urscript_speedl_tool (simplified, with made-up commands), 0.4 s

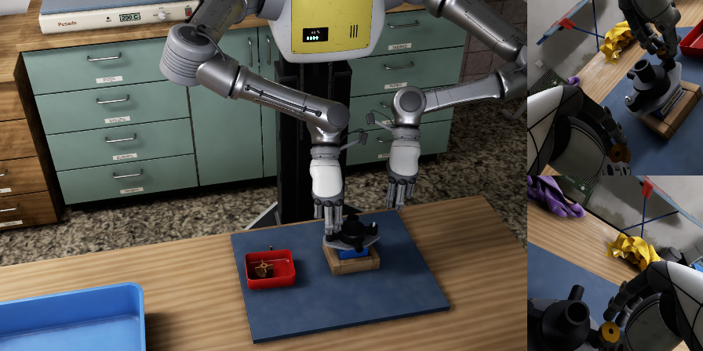R 124 923 1063, 0 100 0, -5 0 -100, 24, tips 15 30 133, 26 69 135, 7 71 135, -11 47 60. L 282 935 1152, 0 100 0, 15 0 99, 17, tips 16 -33 134, 26 -66 135, 6 -66 135, -11 -47 60. Base. Camera 1061, -2 59 80, 100 3 0

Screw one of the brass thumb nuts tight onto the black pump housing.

right: speedl(in_tool([-0.002, 0.000, -0.025, 0.00, 0.00, 0.00]), a=5)
right: rq_move(188)
right: set_thumb([0.002, 0.001, 0.002])
right: set_index([-0.001, 0.006, 0.003])
right: set_middle([0.000, 0.000, 0.002])
right: set_ring([0.000, -0.008, 0.018])
left: speedl(in_tool([0.001, 0.001, -0.001, 0.00, 0.00, 0.00]), a=5)
left: rq_move(251)
left: set_thumb([0.000, 0.000, 0.000])
left: set_index([0.000, 0.000, 0.000])
left: set_middle([0.000, 0.000, 0.000])
left: set_ring([0.000, 0.000, 0.000])
set_base([0.000, 0.000, 0.000])
